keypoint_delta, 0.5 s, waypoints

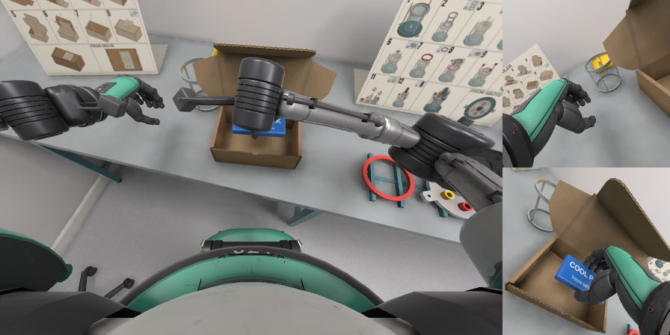R 12 325 276, 7 99 9, 7 -10 99, 53, tips 14 10 124, 21 78 125, 4 79 125, -12 78 121, -27 89 109. L -244 332 310, 18 95 24, -6 25 -97, 30, tips 15 -25 124, 21 -69 125, 4 -70 125, -12 -70 121, -28 -72 109. Base. Head 0 54. Camera 437, 0 91 42, 100 0 0

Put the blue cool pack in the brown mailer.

R501584500501498513499502485t500519498i500491499m500495499r500497499l500501500 L500500500501498505500501496t500500500i500500500m500500500l501500500 B500500500
